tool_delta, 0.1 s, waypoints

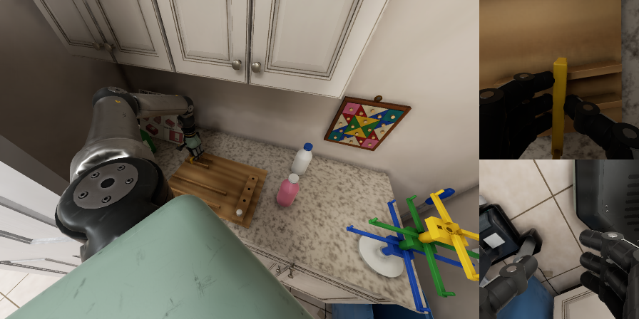R 239 1104 -305, -1 100 -1, -71 0 70, 40, tips 0 -30 145, 23 28 146, 0 28 146, -23 28 146. L -254 663 626, -3 100 -4, -82 0 57, 6, tips 0 12 144, 23 -13 146, 0 -12 146, -23 -10 147. Base. Head 45 48. Camera 1663, 0 75 67, 100 0 0

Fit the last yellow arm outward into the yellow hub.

R500499500500500500501t500500500i500500500m500500500r500500500 L497472496493494513494t500476487i500514495m500511495r500514494 B500500500 E500500
